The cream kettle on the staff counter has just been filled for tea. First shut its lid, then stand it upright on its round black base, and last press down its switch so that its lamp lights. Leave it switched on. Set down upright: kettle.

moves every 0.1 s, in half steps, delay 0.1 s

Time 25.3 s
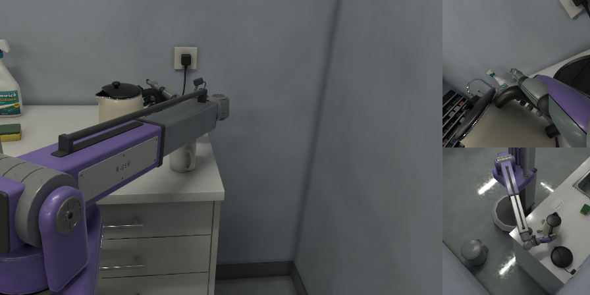C527 R447632576410508458459506591000t564596580i522563602m505564608r488560602l471555590e494625549

R502498496i500490493m500490492r500490493
R506498494i499489491m500488490r500488491
R506498492i499488491m500488490r501488490
Ri500488489m500487488r501488488
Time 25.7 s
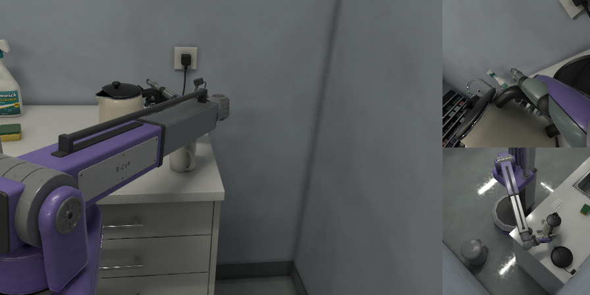C527 R447632576410508458459507591000t564596580i522555596m505556601r488552597l471556589e495625548

Ri500488487m500487486r501488487
Rm500490488r500490489
Ri500501500m500501500r499500500l500499499
Ri500500499m500500499r499500500l500498499
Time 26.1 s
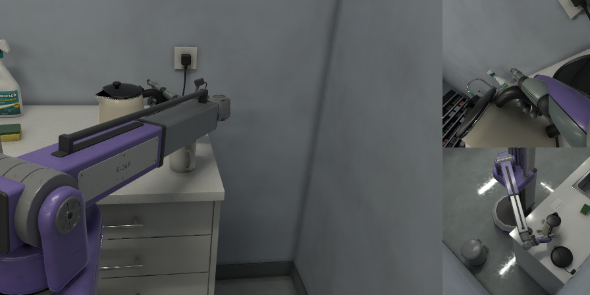C527 R448632575410508458459507591000t564596580i521541583m505541586r489538584l471555589e495625548

Rm500500499r500500499
Ri500499498m500499498r500499498l500498498
Ri500499497m500499497r501499498l500498498
Rm500499497r500499498l500498498
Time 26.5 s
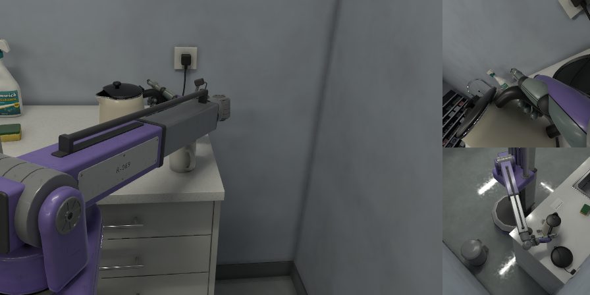C527 R448632575409508458459507591000t564596579i522542583m505541585r489539584l471553588e495625548

Ri500499496m500498496r500499497
Rm500499496r500499497l500498499
Ri500499496m500499496r500499497
Rm500499496r500499497l500499499
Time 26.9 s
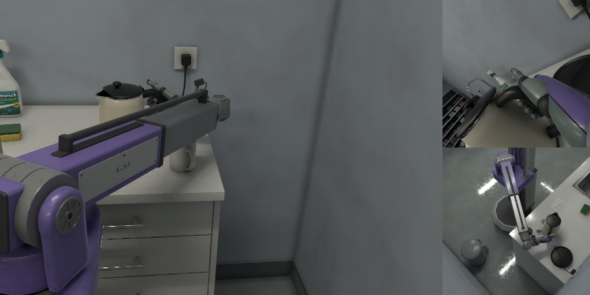C527 R447632575409508458459507591000t565596579i521541581m505540582r489538583l471552586e495625548

Ri500499496m500499496r500499497l500499499
R500496500500500500500m500499496r500499497
R496488500494500504500i500499496m500499496r500499497l500499499
R492480502488502506500m500499496r500499497
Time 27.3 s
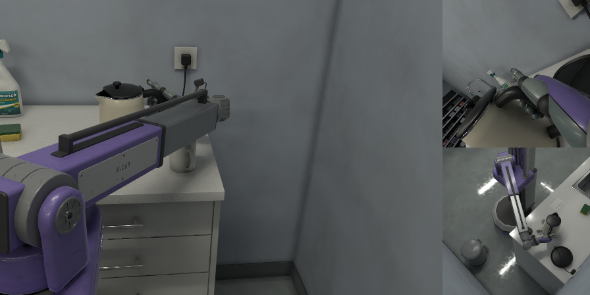C527 R447632575409508458459506591000t565596579i521541580m505539579r489538581l471551586e495625548

R488468502488502510500m500499496r500499497l500499499
R490460504492504512500m500499496r500499497
R494458506496506514500m500499496r500499497l501499499
R498462506500506514500i501499495m500499496r500499497
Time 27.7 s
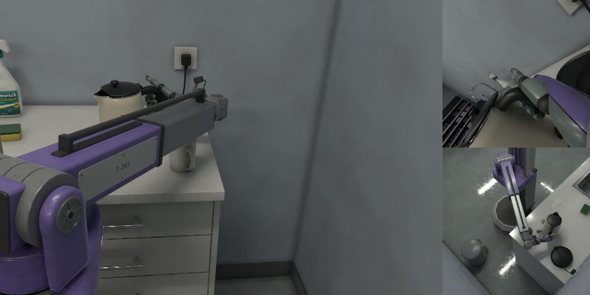C527 R445627576409498459459510591000t565596579i521540580m505537576r489537577l471550585e493625548

Rt497501500m500499496r500499497l500499499
R498480498t496502500m500499496r500499497l500499499
Rm500500496r500499497
Rt496502499m500500496r500499497l500499499
